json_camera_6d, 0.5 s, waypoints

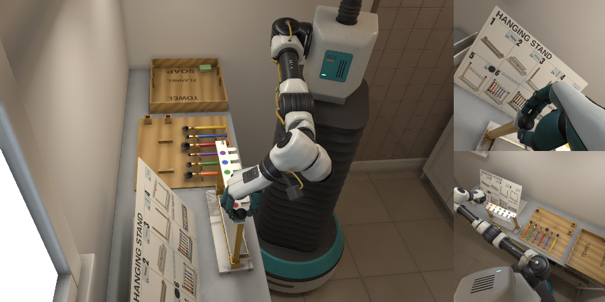R 36 151 958, -5 73 68, -100 2 -10, 22, tips 15 28 125, 24 65 126, 6 65 126, -10 40 59, -22 40 54. Base. Camera 1016, 6 -73 -68
{"arm": {"position": [0.036, 0.151, 0.958], "rotation": [0.084, 0.684, -0.725, -0.995, 0.020, -0.096], "gripper": 0.022, "thumb": [0.015, 0.028, 0.125], "index": [0.024, 0.065, 0.126], "middle": [0.006, 0.065, 0.126], "ring": [-0.010, 0.040, 0.059], "little": [-0.022, 0.040, 0.054]}, "base": [0.000, 0.000, 0.000]}

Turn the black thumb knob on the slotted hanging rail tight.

{"arm": {"position": [0.036, 0.151, 0.959], "rotation": [0.655, 0.541, -0.528, -0.754, 0.423, -0.503], "gripper": 0.027, "thumb": [0.014, 0.025, 0.125], "index": [0.024, 0.068, 0.126], "middle": [0.006, 0.068, 0.126], "ring": [-0.010, 0.041, 0.063], "little": [-0.021, 0.039, 0.056]}, "base": [0.000, 0.000, 0.000]}
